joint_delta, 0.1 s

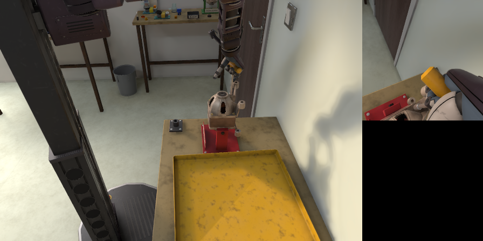R joints 98 18 -144 88 86 -26 70, 504 -68 277, -38 7 -92, 92 15 -36, 55, tips 11 -11 103, 18 35 55, 3 80 105, -7 30 52, -16 27 51. Torso joints 901. Base. Camera 53 -822 767, 26 74 -62, 93 -36 -4

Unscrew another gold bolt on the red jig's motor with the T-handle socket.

R468510573511382369824501t500500500i500502497m501500500r500503498l501500499 T499 B500500500
